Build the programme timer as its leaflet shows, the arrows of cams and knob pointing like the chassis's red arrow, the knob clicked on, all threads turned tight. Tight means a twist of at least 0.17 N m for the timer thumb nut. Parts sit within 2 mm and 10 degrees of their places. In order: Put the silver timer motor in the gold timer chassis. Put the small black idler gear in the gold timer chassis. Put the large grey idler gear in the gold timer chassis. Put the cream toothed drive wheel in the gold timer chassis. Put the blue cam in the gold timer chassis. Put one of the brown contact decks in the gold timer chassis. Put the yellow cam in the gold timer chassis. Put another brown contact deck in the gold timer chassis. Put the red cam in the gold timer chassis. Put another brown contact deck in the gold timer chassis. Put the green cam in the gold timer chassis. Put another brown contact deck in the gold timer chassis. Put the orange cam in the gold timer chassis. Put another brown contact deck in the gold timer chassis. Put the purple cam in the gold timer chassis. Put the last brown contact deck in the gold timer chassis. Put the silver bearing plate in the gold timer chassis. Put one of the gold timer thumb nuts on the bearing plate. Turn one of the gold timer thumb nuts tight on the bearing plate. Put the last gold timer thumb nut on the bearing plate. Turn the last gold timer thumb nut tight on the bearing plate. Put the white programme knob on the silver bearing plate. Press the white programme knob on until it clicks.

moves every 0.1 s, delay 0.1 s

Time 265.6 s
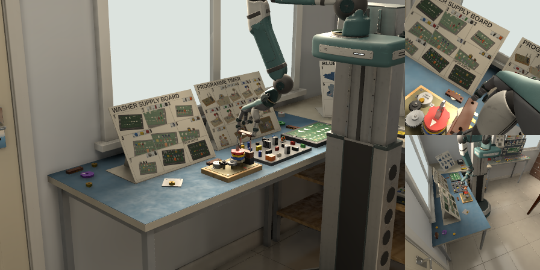C518 R539675804480596481430499571044t517506624i515584625m507545563e547542808

hold
hold
Rt499510500
hold
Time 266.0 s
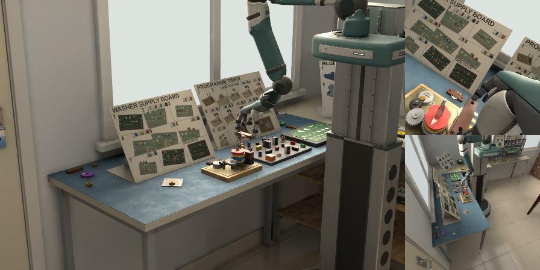C518 R538677804480596481429499571044t517506624i515584625m507545563e547543808

R500501500
R501504500
R501509499
R500516500
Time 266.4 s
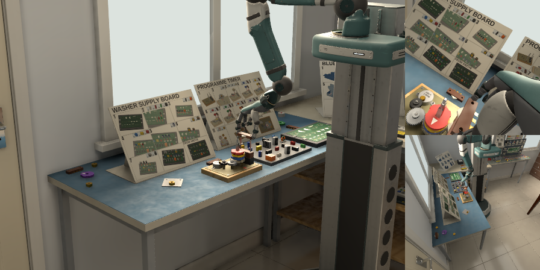C518 R539677804480596481429499571044t515506624i515584625m507545563e547544808

R500522500
R500525500
R500523500
R501517500
